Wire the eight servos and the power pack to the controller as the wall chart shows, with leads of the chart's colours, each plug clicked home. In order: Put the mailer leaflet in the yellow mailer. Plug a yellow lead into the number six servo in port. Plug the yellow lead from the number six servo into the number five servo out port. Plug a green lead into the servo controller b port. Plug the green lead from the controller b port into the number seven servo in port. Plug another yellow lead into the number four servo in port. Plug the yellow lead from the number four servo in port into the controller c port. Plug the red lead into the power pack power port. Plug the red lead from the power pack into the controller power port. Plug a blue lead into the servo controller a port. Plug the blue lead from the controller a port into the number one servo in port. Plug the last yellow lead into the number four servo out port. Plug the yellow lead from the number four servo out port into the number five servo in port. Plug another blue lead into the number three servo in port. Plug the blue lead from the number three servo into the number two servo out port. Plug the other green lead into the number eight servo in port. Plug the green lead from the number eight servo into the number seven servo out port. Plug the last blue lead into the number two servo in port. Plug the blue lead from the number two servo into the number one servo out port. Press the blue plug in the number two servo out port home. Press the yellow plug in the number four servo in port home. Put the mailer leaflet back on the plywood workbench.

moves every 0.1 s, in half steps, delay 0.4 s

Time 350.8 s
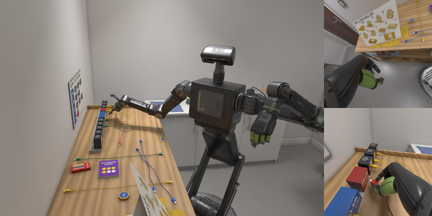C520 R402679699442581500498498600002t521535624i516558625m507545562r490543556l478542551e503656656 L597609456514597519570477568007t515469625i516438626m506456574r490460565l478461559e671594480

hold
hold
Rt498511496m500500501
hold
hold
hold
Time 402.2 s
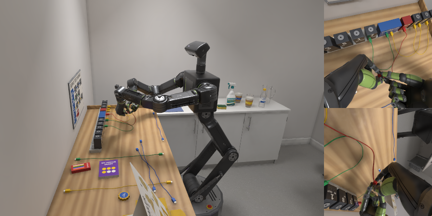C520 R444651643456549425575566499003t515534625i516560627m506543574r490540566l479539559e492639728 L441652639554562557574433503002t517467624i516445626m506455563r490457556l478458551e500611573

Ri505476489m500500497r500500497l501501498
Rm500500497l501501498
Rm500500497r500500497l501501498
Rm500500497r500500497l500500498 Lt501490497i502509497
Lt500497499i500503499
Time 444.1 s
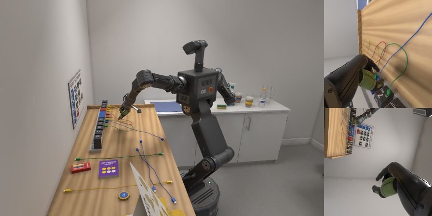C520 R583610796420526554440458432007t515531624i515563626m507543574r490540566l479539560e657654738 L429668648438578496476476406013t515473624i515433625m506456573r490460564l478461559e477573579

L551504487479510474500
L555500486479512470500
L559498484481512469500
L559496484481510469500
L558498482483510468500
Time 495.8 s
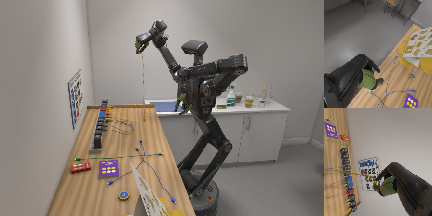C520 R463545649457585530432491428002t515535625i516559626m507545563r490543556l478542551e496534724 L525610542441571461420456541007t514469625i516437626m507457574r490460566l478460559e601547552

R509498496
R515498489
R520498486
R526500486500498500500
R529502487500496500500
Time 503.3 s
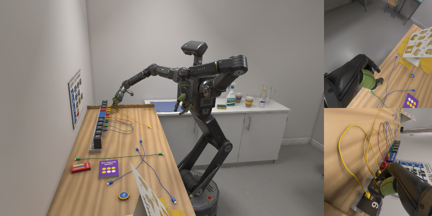C520 R396674739429569488525509404002t517535624i516559626m507545563r490543556l478542551e487600770 L525610542441571461420456541007t514469625i516437626m507457574r490460566l478460559e601548552

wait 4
R502500499500498500500
R499502498500494500500
R497506497500490500500
R493510494500488500500t499513496e482520480
R491512495500490500500
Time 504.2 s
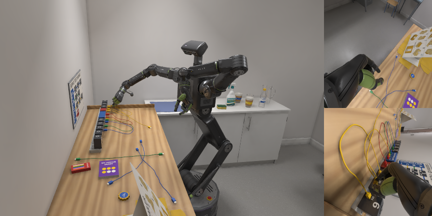C520 R396675739429569488525509404002t517535624i516559626m507545563r490543556l478542551e487600770 L525610542441571461420456541007t514469625i516437626m507457574r490460566l478460559e601548552

R489510496500492500500
R487504495501494502500
R489500496
R493496499
R497496499
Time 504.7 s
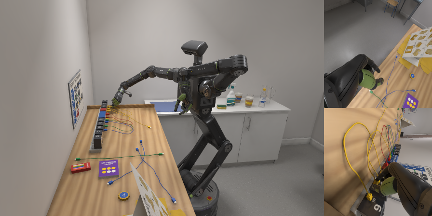C520 R395678738430569482533508406002t516535625i516559626m507545563r490543556l478542551e483603766 L525610542441571461420456541007t514469625i516437626m507457574r490460566l478460559e601548552

hold
hold
R502496499
hold
hold
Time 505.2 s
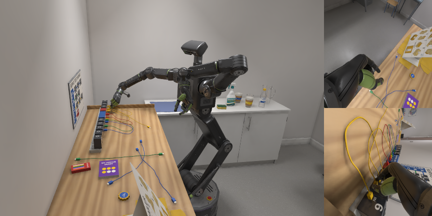C520 R392678737430569480535509407002t515535625i516559626m507545563r490543556l478542551e479605762 L525610542441571461420456541007t514469625i516437626m507457574r490460566l478460559e601548552

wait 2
R502498499
R501500497
R498500496
R495498498
R493496499
R492496497
R490498498t502516494i503484494
R487498500t501518493i503481493
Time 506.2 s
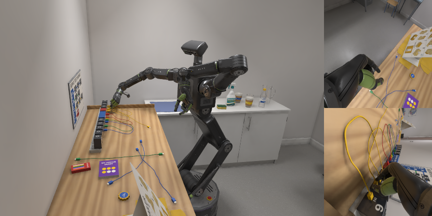C520 R391679737430569480535509407002t515535625i516559626m507545563r490543556l478542551e479606761 L525610542441571461420456541007t514469625i516437626m507457574r490460566l478460559e601548552

R484498499t501520492i504478491
R484498499t501521492i505475490
R484498499t501523490i505473488
Rt501524490i505472488
hold
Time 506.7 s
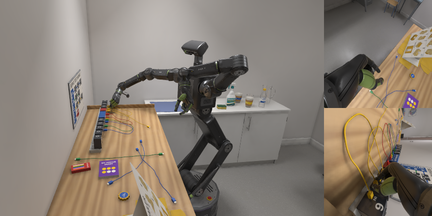C520 R390679737431569480535509407001t516536624i516559626m507545563r490543556l478542551e477607759 L525610542441571461420456541007t514469625i516437626m507457574r490460566l478460559e601548552

hold
R485498496496506502500
R480496496491510500500
R477496493494510501500
R476496491i504471487
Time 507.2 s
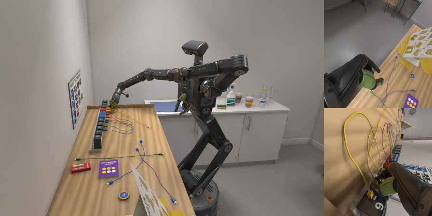C520 R389679737431570480536508407000t518536624i517559626m507545563r490543556l478542551e476608757 L526610542441571461420456541007t514469625i516437626m507457574r490460566l478460559e601548552

R479498492502500504500
R485500496503498503500
R495500498503498503500
R502500499503498503500
R506500499503498503500
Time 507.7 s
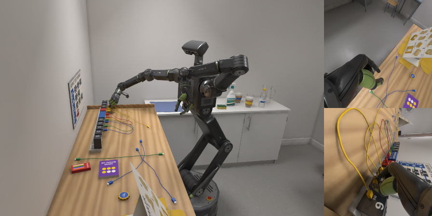C520 R388679736431569480532504405000t519538624i516560627m507545563r490543556l478542551e476609757 L526610542441571461420456541007t514469625i516437626m507457574r490460566l478460559e601548552

R511498499503498501500
R509498500503498501500
R506498499t500522491i505474489
R502496499t501524490i506472487
R497496499
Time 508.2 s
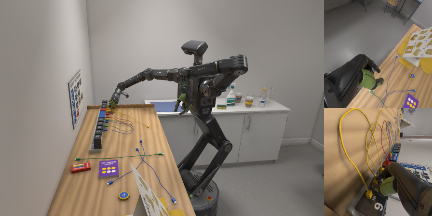C520 R389679736430569480534508406000t519537624i516559626m507545563r490543556l478542551e477607759 L525610542441571461420456541007t514469625i516437626m507457574r490460566l478460559e601548552

Rt500521491i505475489
Rt499513495i503482493
Rt499516494i503480492
R500498500t499514496i503482494
Rt500516494i504480492
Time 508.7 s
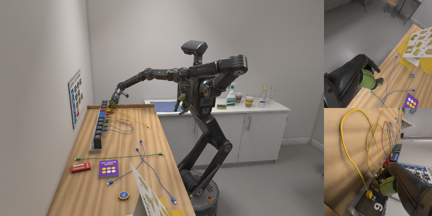C520 R389679736430569480535509407000t518537624i515559626m507545563r490543556l478542551e477607759 L525610542441571461420456541007t514469625i516437626m507457574r490460566l478460559e601548552

Rt500519493i504477491
Rt500515494i503481493
Rt499505498i500494498
Rt499499500i498501500
Rt499497500i499503500
Rt500495500i499504499
hold
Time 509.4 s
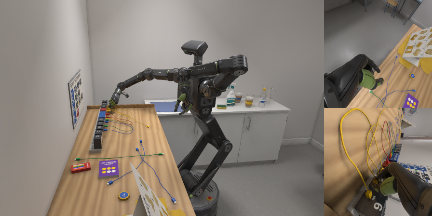C520 R389679736430569480535509407001t519537624i516560627m507545563r490543556l478542551e477607758 L525610542441571461420456541007t514469625i516437626m507457574r490460566l478460559e601548552

Rt500498500i499503500
Ri499504500
hold
R503492497
R506484495i499504501
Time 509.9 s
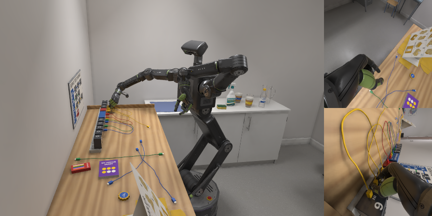C520 R388679736430569481535509407007t519532624i515563626m507545563r490543556l478542551e477608758 L525610542441571461420456541007t514469625i516437626m507457574r490460566l478460559e601548552

R512468497
R519456498499500498500i499504501
R525448493497502497500t499500500m500500502r500499501l500499501e536472539
R530448484495504494500t498496500i500502499r500499502e538480540
R531460468490508487500t497495500i500500499m500499507r500498506l501498505
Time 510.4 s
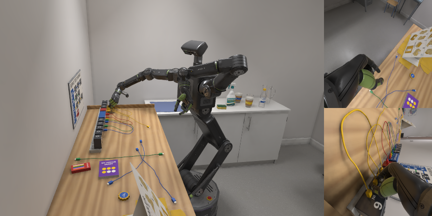C520 R389678736430569480535509407008t518532624i515564625m507545563r490543556l478542551e477606759 L525610542441571461420456541007t514469625i516437626m507457574r490460566l478460559e601548552

R533480452484512481500i501499499m500499504r500499504l500499504
R534498440481514478500m499499507r500498506l500499503
R533508434477516475500m499500505r500499505l501498503
R532510432477516475500i500499500m499500505l501499503
R535508433477516475500m500500502
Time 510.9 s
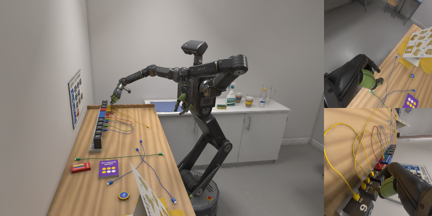C520 R395666732433572480532503405013t517529624i514569626m507544565r490542558l478540553e485600768 L525610542441571461420456541007t514469625i516437626m507457574r490460566l478460559e601548552

R538506434479516474500m500500502r500500501
R540506435478516473500l500500501
R541504437479516474500
R541502437481516473500
R546502437483516473500l500501501
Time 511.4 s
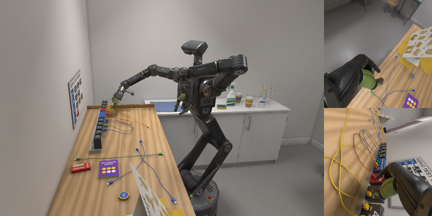C520 R405669713449582473514477404014t516527624i515568625m506543573r490540565l479539558e487601770 L525610542441571461420456541007t514469625i516437626m507457574r490460566l478460559e601548552

R550502437483516473500e498496501
R553502438485516472500
R555500439487518471500
R561500441488518470500
R562500445488516470500
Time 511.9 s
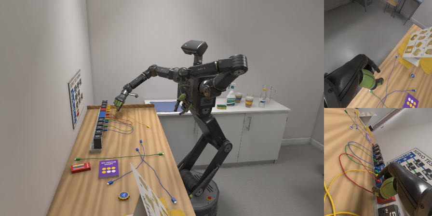C520 R417671696467587465492460409013t515527624i515567625m506543574r490540566l478539559e487601770 L525610542441571461420456541007t514469625i516437626m507457574r490460566l478460559e601548552

R564500448493514470500
R567500449495514469500
R569498453494516468500
R571500458496516467500
R573500466498516468500
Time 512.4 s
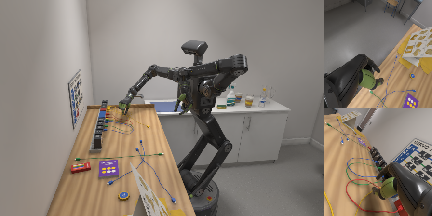C520 R432672680485590458466456417013t515527624i515567625m506543574r490540566l478539560e487601770 L525610542441571461420456541007t514469625i516437626m507457574r490460566l478460559e601548552

R574500474500514467500
R577500486503514468500
R579502494503514468500
R576506498503516468500
R570514498504514471500e512518508
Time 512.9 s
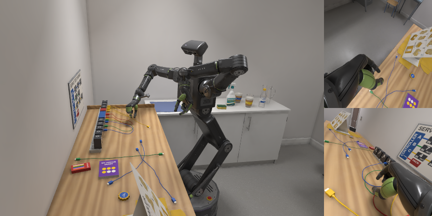C520 R452673669507590456442468425013t515527624i515567625m506543574r490540566l478539560e486600769 L525610542441571461420456541007t514469625i516437626m507457574r490460566l478460559e601548552

R556526498505510478500e509530505
R541534499503508483500e501532497
R523532498502506490500
R510526498
R504514498
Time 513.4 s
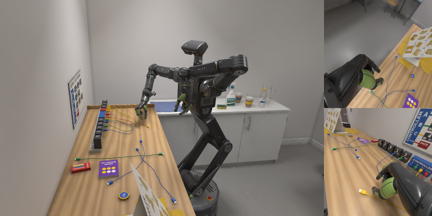C520 R472675667526586457426488433013t515527624i515567625m506543574r490540566l478539560e489603771 L525610542441571461420456541007t514469625i516437626m507457574r490460566l478460559e601548552

hold
hold
hold
hold
hold
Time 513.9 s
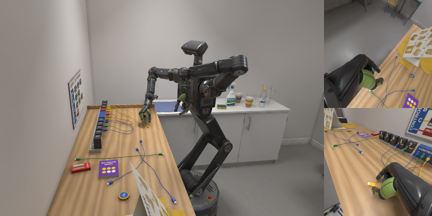C520 R476682667530585457424494436013t515527624i515567625m506543574r490540566l478539560e488607770 L525610542441571461420456541007t514469625i516437626m507457574r490460566l478460559e601548552

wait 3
R500500500
hold
R501500502
hold
hold
R502502499
R501504497502498499500
R502510495500496500500
R501516493500494500500
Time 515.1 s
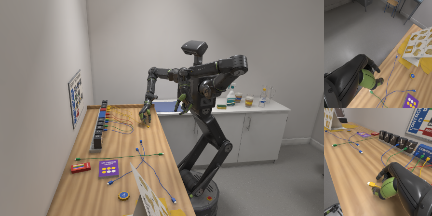C520 R476682667530585457424494436013t515527624i515567625m506543574r490540566l478539560e488607770 L525610542441571461420456541007t514469625i516437626m507457574r490460566l478460559e601548552

R502520495
R502518495500498500500
R502518499
R503514501
R501508502
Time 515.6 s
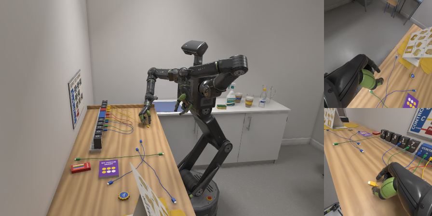C520 R476685666531585458426495433013t515527624i515567625m506543574r490540566l478539560e485608768 L525610542441571461420456541007t514469625i516437626m507457574r490460566l478460559e601548552

R500506500501500502500
hold
Rt498502501i500495500
Rt498502501
Rt498503501i500495500
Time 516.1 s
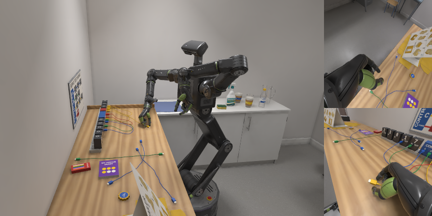C520 R476689665532585458426494433013t517527624i515567625m506543574r490540566l478539560e485611767 L525610542441571461420456541007t514469625i516437626m507457574r490460566l478460559e601548552

Rt498504500i500495500
Rt498505500i501495500
Rt498506500i501494500
Ri501494500
Rt497507499i500494500
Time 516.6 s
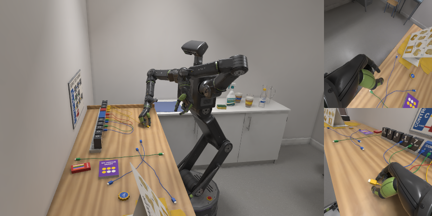C520 R476689665531585459426494433009t517529625i516562626m506543574r490540566l478539560e485610767 L525610542441571461420456541007t514469625i516437626m507457574r490460566l478460559e601548552

Rt498508498i501494498m500500499
Rt499518494i502485493m500500497r500500498l501500498
Rt500527489i504477488r500500497
Rt500528488i505476488m500500497l501500497
Rt500527489m500500497r500500497
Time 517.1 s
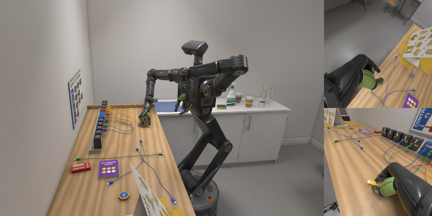C520 R477689665531585459426494433004t518531625i516557627m506543574r490540566l478539560e485610767 L525610542441571461420456541007t514469625i516437626m507457574r490460566l478460559e601548552

Ri504475488m500500497r500500497l501500498
Rm500500497l500500498
Rt499527489m500500497r500500497l500500498
hold
R500502500m500500497r500501497l500501498
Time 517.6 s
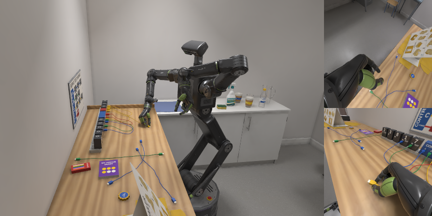C520 R477689665531585459426495433002t519533624i516556625m506544570r490540562l479539557e485611767 L525610542441571461420456541007t514469625i516437626m507457574r490460566l478460559e601548552

R498492501
R496478502498502501500m500500497r500501498l500501498
R491456504498508501500t500523491i503478490m500501498l500501498
R484444508498514501500t501515495i502485494m500501498r499501498
R467446509499522503500t501512497i501488496
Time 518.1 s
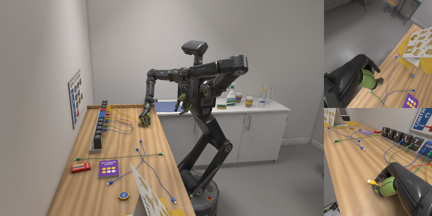C520 R477689665531585459426495433002t518533624i517556625m506544566r490540558l479540553e485610767 L525610542441571461420456541007t514469625i516437626m507457574r490460566l478460559e601548552

R447456509499528503500r500501499l500501499
R432472510499534503500t502513496i501487495r500502499
R421484510499538503500
R423492514498538501500e493500494
R427492518499538503500t502513496e491500491
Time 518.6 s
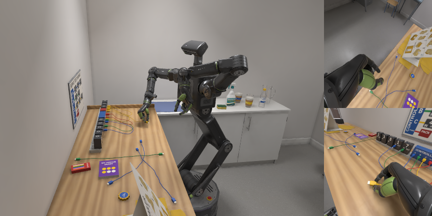C520 R472679666526585455420493441003t515533624i517557626m506545563r490542556l478541551e488606771 L525610542441571461420456541007t514469625i516437626m507457574r490460566l478460559e601548552

R431492523499538503500e493500494
R438496529501540502500t502513496
R442494531502540504500i502488496
R442494531502540504500
R446496532499538503500
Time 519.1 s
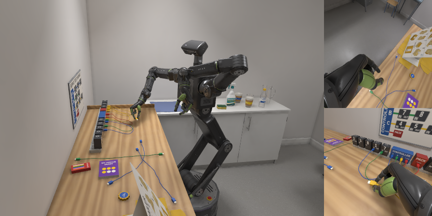C520 R450674670506585448404491474003t516533625i516556626m506545563r490543555l478542551e488606770 L525610542441571461420456541007t514469625i516437626m507457574r490460566l478460559e601548552

R451496532499538503500
R453496531501540502500
R455496532501540502500
R457496531501538502500
R458496533501538502500
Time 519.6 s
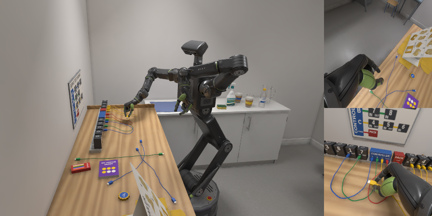C520 R433673679486585448401490510003t517533625i516557626m506545563r490543555l478542551e486607769 L525610542441571461420456541007t514469625i516437626m507457574r490460566l478460559e601548552

R460496532501540502500
R463496530501540502500e477502475
R469496528501538502500
R471492529499538503500
R474494530498540501500
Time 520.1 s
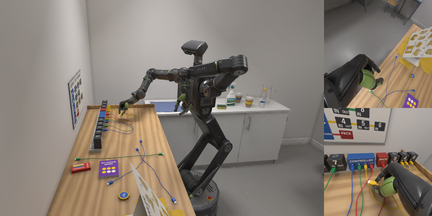C520 R420673687468584457411489544003t517533625i516557626m506545563r490543555l478542551e482609764 L525610542441571461420456541007t514469625i516437626m507457574r490460566l478460559e601548552

R474492530498540501500
R477492531500538500500
R479492530499538498500
R483492530499538498500e482496475
R488490532498538496500
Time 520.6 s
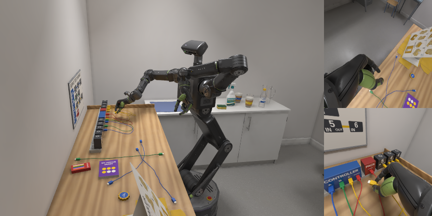C520 R410672696454584470433490574003t517533625i516557626m506545563r490543555l478542551e477611758 L525610542441571461420456541007t514469625i516437626m507457574r490460566l478460559e601548552

R490488531497538497500
R491490533497540497500
R492496530497538497500
R491502528497534497500
R488514521499528498500
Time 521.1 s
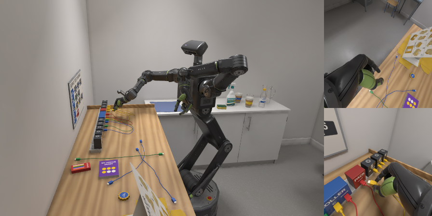C520 R405670704449584484459492591003t517533625i516557626m506545563r490543555l478542551e474611753 L525610542441571461420456541007t514469625i516437626m507457574r490460566l478460559e601548552

R484522514500522500500
R487524506500514500500
R492520502500506500500
R497512499
hold
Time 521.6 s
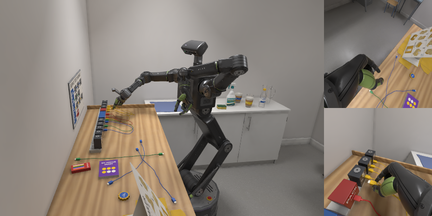C520 R402671712448586499491496599003t517533625i516557626m506545563r490543555l478542551e471613748 L525610542441571461420456541007t514469625i516437626m507457574r490460566l478460559e601548552

hold
Rt502512497i502487495
hold
hold
hold
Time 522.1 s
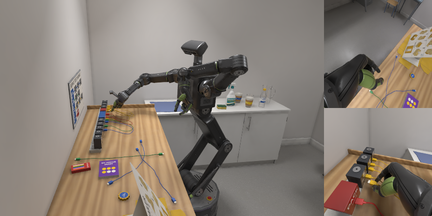C520 R400676712448586502497496600003t517533625i516557626m506545563r490543555l478542551e469615744 L525610542441571461420456541007t514469625i516437626m507457574r490460566l478460559e601548552

hold
hold
hold
R501500502
R501504502500498500500
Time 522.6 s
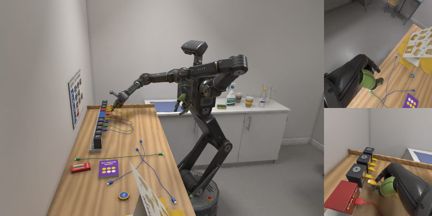C520 R400676712448586502497496600003t518532625i516556625m506545563r490543555l478542551e469615744 L525610542441571461420456541007t514469625i516437626m507457574r490460566l478460559e601548552

R498508501498496501500
R496510502499494503500
R494510501499494503500
R491508500
R490504498498498501500
R490500498
R493498499
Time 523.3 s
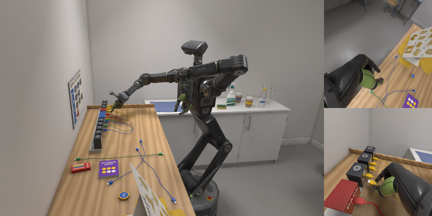C520 R399678713448585500494497600003t518532625i516556625m506545563r490543555l478542551e470616745 L525610542441571461420456541007t514469625i516437626m507457574r490460566l478460559e601548552

R497496499
hold
Rt500513496
hold
hold
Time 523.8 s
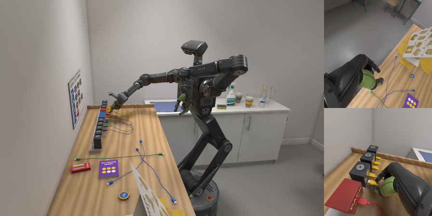C520 R396680712447585498493497600003t518532625i516556625m506545563r490543555l478542551e469617743 L525610542441571461420456541007t514469625i516437626m507457574r490460566l478460559e601548552

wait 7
R502498499
R501498497
R497496497
R495496498
R493498499e493494490
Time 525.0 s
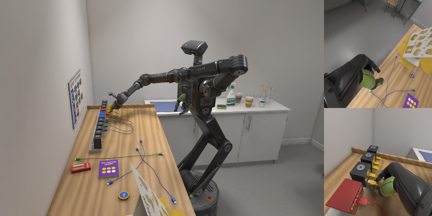C520 R396679712447585498493497600003t518532625i516556626m506545563r490543555l478542551e469617743 L525610542441571461420456541007t514469625i516437626m507457574r490460566l478460559e601548552

R490498498
R488498497t500514496i502486495
R488500497t501516495i503483494
R487500495t503519494i504481492
R487500495t504521492i504478490
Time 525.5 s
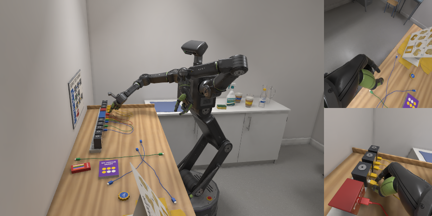C520 R395679712447585499493497600003t517533625i516557626m506545563r490543555l478542551e469616742 L525610542441571461420456541007t514469625i516437626m507457574r490460566l478460559e601548552

R487500495t505523491i503475488
Rt506524491i501472486
R491500495500498500500t508523491
Ri505473487
Rt509524491
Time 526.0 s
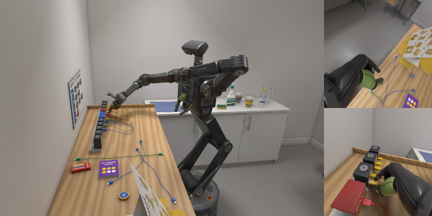C520 R394679712448585499493497600001t514535624i518558626m506545563r490543555l478542551e468616740 L526610542441571461420456541007t514469625i516437626m507457574r490460566l478460559e601548552

hold
R489500494498502501500
R486500493498504501500
R481500493499504503500t510524491
R479500497
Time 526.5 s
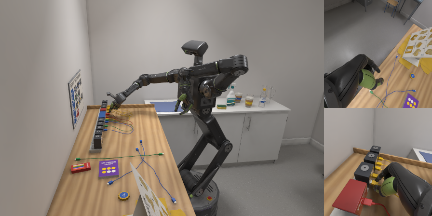C520 R393679711448585499493497600001t513535624i516557626m506545563r490543555l478542551e468616740 L526610542441571461420456541007t514469625i516437626m507457574r490460566l478460559e601548552

R481500498498498501500t505525490
R488500499498496501500
R498502501501496502500
R510502502501496502500
R512500503
